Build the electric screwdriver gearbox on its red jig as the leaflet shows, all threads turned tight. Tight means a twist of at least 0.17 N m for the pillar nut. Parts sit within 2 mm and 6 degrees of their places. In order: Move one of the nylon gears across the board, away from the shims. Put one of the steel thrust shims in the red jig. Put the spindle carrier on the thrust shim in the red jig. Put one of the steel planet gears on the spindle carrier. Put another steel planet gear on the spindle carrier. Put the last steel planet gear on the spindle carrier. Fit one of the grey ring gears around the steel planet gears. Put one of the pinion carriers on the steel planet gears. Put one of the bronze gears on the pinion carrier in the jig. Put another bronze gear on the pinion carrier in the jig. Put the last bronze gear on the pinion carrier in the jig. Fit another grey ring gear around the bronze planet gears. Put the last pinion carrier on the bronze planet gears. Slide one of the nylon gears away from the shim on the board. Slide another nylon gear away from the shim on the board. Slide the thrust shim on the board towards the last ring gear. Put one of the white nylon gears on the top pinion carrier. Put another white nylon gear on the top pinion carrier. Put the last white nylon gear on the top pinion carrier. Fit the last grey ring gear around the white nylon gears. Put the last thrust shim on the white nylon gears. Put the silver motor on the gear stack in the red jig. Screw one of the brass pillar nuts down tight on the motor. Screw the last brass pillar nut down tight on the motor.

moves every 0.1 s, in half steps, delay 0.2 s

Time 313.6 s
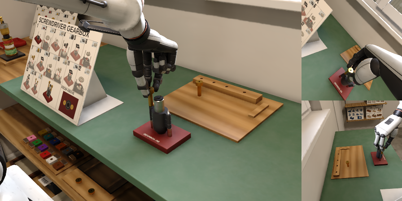C530 R492610448499600501542500591015t521549676i534584678m509587678r486559581l469559574e398516367

R498500499500540497500
R498500499500538497500
R498500499498538499500
R498500499498538499500
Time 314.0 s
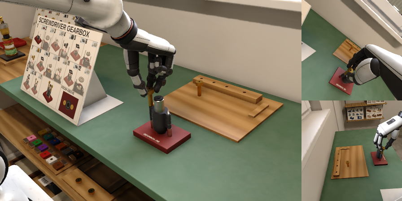C530 R492610448500600501570499572015t521548677i534584678m509586678r486561579l469560572e393517362

R500500500498540499500
R500500500497542500500
R500500500497548500500
R500500500498554499500
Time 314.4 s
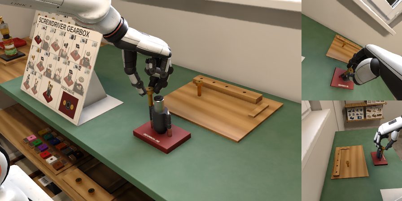C530 R492610449500600502589499545015t521548677i534584678m509586678r486561579l469560572e393517360

R500500500497560498500
R500500500496576499500
R500498500497592500500
R500498500497598500500
